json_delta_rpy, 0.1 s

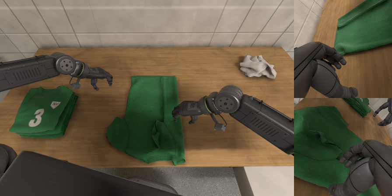R 406 -63 883, 0 0 -100, 2 100 0, 45, tips 13 10 105, 18 68 105, 3 68 105, -10 68 102, -23 70 92. L 482 316 902, 4 1 -100, -69 73 -2, 47, tips 12 -9 104, 18 -69 105, 3 -70 105, -11 -70 102, -23 -71 92. Base. Head 14 55. Camera 123 19 1410, 55 14 -82, 24 -97 0

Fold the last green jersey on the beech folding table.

{"right": {"position": {"x": -7.0, "y": 1.9, "z": -4.9}, "rotation": {"roll": -0.1, "pitch": 0.1, "yaw": 3.5}, "grip": 0.53, "thumb": {"thumb_x": 0.0, "thumb_y": 1.2, "thumb_z": 0.0}, "little": {"little_x": 0.8, "little_y": -1.3, "little_z": 0.0}}, "left": {"position": {"x": 7.8, "y": -2.9, "z": -0.5}, "rotation": {"roll": 0.1, "pitch": -0.2, "yaw": -1.9}}}
